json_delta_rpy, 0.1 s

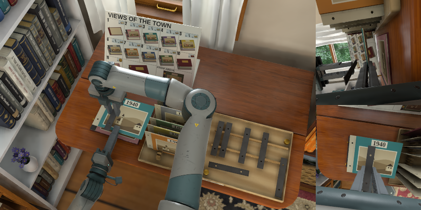R 648 -197 141, -1 -1 -100, -62 -79 1, 23. L 606 -185 66, 80 -60 0, 0 0 -100, 4. Base. Camera -27 -204 1305, 48 -12 -87, -32 -94 -4

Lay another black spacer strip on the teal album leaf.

{"right": {"position": {"x": 5.6, "y": 10.4, "z": -7.7}, "grip": 0.00}, "left": {"grip": 0.00}}
